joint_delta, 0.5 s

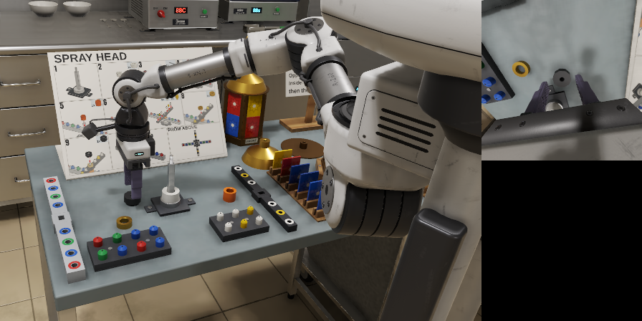R joints 47 107 -111 95 -73 68 -26, 777 -35 43, 0 1 -100, 92 -40 -1, 52. Torso joints 635. Base. Camera 45 507 590, 56 -69 -46, -75 -66 9

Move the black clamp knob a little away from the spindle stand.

R495485488498486487503500 B500500500
